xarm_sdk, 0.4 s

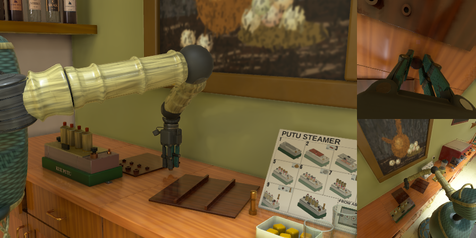R 810 -47 42, -1 0 -100, 100 2 -1, 25. Base. Camera -324 -1175 536, 71 68 -19, 69 -72 1
arm.set_servo_cartesian([810.5, -47.3, 41.8, -179.6, -0.2, 91.3])
arm.set_gripper_position(190)
base.move(0.0, 0.0, 0.0)

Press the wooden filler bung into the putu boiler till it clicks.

arm.set_servo_cartesian([761.4, -24.7, 94.0, -179.5, -0.2, 91.3])
arm.set_gripper_position(102)
